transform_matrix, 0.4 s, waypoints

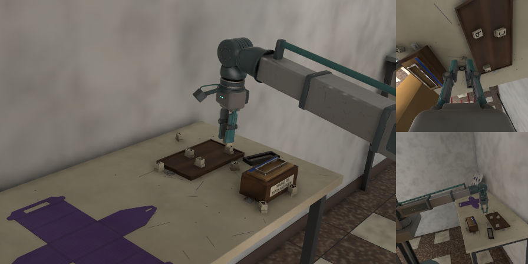R 796 -76 113, 1 0 -100, 93 -35 1, 18. Base. Camera 19 989 659, 59 -71 -38, -75 -66 8
matrix: 0.355 0.935 0.007 0.796 0.935 -0.355 0.000 -0.076 0.002 0.006 -1.000 0.113; gripper: 0.018
base: 0.000 0.000 0.000

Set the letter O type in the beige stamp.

matrix: 0.032 0.999 0.003 0.680 0.999 -0.032 0.002 -0.118 0.002 0.003 -1.000 0.123; gripper: 0.013
base: -0.001 0.000 0.000
